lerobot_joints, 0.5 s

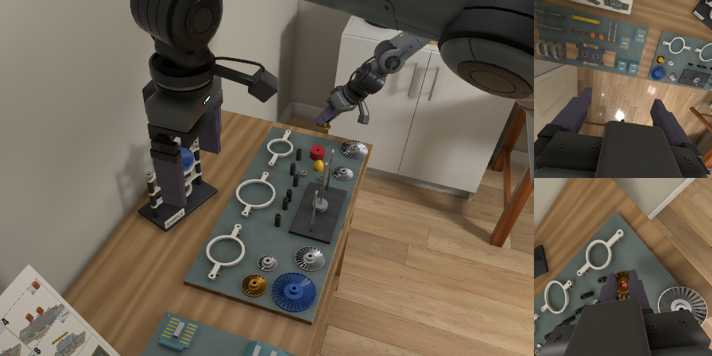R joints 64 66 -111 85 -11 -17 135, 530 -463 134, 56 -1 -83, -45 -84 -30, 20. L joints 143 30 -145 74 -84 48 115, 541 374 625, 0 0 -100, 0 -100 0, 94. Torso joints 774. Base. Camera 311 790 1042, 22 -70 -68, -95 -33 3
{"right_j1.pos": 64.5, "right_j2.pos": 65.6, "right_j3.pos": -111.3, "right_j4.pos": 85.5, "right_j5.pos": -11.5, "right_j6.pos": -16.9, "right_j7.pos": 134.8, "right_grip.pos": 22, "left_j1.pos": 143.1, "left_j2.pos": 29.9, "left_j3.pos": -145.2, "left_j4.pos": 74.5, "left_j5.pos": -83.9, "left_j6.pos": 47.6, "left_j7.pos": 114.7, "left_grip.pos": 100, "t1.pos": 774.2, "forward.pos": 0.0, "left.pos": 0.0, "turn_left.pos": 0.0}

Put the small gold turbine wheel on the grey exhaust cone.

{"right_j1.pos": 67.6, "right_j2.pos": 67.6, "right_j3.pos": -109.7, "right_j4.pos": 107.8, "right_j5.pos": -15.3, "right_j6.pos": -37.0, "right_j7.pos": 126.3, "right_grip.pos": 0, "left_j1.pos": 143.0, "left_j2.pos": 30.0, "left_j3.pos": -145.1, "left_j4.pos": 74.6, "left_j5.pos": -83.8, "left_j6.pos": 47.5, "left_j7.pos": 114.9, "left_grip.pos": 100, "t1.pos": 775.0, "forward.pos": 0.0, "left.pos": 0.2, "turn_left.pos": 0.0}
